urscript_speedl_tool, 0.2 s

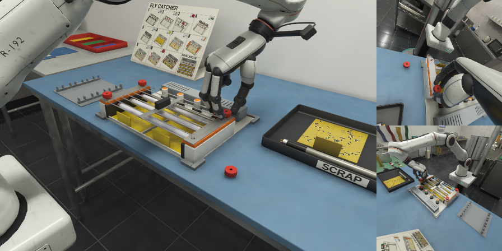R 105 298 594, 0 100 0, -95 0 -30, 20, tips 20 45 176, 34 87 178, 8 86 178, -15 61 80, -31 59 72. Base. Camera 380, 1 50 86, 100 -1 0

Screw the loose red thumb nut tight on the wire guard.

speedl(in_tool([0.002, -0.001, -0.005, 0.01, -0.01, -0.58]), a=5)
rq_move(213)
set_thumb([-0.001, -0.010, 0.001])
set_index([0.000, 0.010, 0.001])
set_middle([0.000, 0.010, 0.000])
set_ring([0.000, 0.000, 0.000])
set_little([0.000, 0.000, 0.000])
set_base([0.000, 0.000, 0.00])
